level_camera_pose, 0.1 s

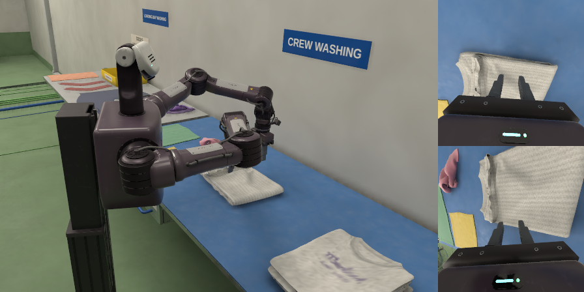R 52 685 1398, -6 87 49, 50 45 -74, 32. L 200 687 1512, 0 100 0, 51 0 -86, 32. Base. Camera 1629, 1 39 92, 100 -2 0
R513671599494587549550545426032 L550672628500600500551500414032 B500500500

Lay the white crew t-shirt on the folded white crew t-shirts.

R513671599494587548550544426032 L550672627500600500551500414032
